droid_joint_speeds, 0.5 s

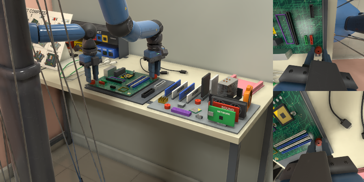R joints -8 17 64 0 -80 -67, 524 -154 860, 1 1 -100, 96 -26 0, 24. L joints -34 -11 97 0 -86 -69, 314 56 863, 0 0 -100, -97 24 0, 29. Torso joints 845. Base. Camera -798 -1001 1489, 74 53 -42, 58 -82 -3

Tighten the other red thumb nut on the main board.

[0.00, -0.01, 0.02, -0.01, 0.00, 2.24, 0.83, 0.00, -0.01, 0.00, 0.00, 0.01, 2.23, 0.69, 0.000, 0.000, 0.000, 0.000]
